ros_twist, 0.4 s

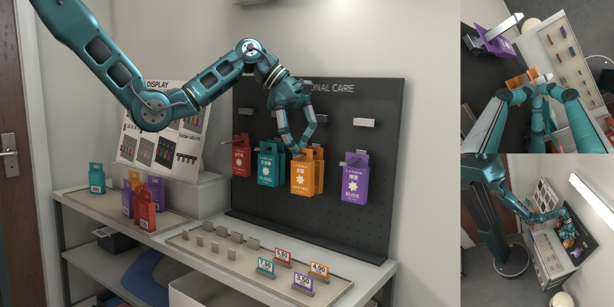R 614 -17 252, 13 -25 -96, -90 36 -22, 1, tips 0 -7 151, 9 5 152, -8 5 151. Base. Camera 265 -838 427, 22 95 -21, 97 -23 0

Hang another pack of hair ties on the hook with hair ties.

twist: {linear: {x: 0.029, y: 0.020, z: -0.001}, angular: {x: 0.03, y: -0.05, z: -0.01}}
gripper: {position: 0.000}
thumb: {thumb_x: 0.000, thumb_y: 0.000, thumb_z: 0.000}
index: {index_x: 0.000, index_y: -0.003, index_z: 0.000}
middle: {middle_x: 0.000, middle_y: 0.000, middle_z: 0.000}
cmd_vel: {linear: {x: 0.000, y: 0.000}, angular: {z: 0.000}}
